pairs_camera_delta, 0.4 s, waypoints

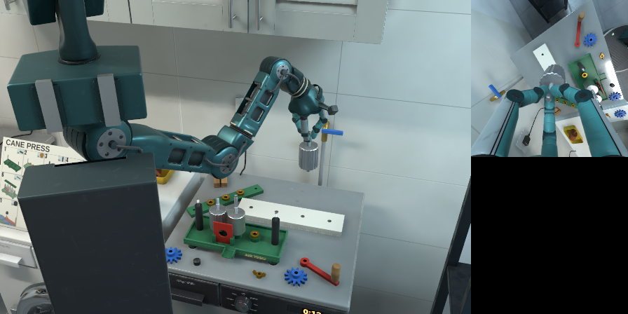R 208 -61 1375, 17 76 62, -96 27 -8, 3, tips 0 -10 152, 9 5 151, -8 5 152. Base. Camera 1929, -2 -84 -54

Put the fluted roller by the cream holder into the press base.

position x=-77 y=+90 z=+89 rotation rx=-4.4 ry=-3.1 rz=+4.9 grip=+31 thumb thumb_x=-2 thumb_y=+29 thumb_z=-21 index index_x=-29 index_y=-13 index_z=-22 middle middle_x=+37 middle_y=-25 middle_z=-41 | base forward=+0 left=+0 turn_left=+0.0
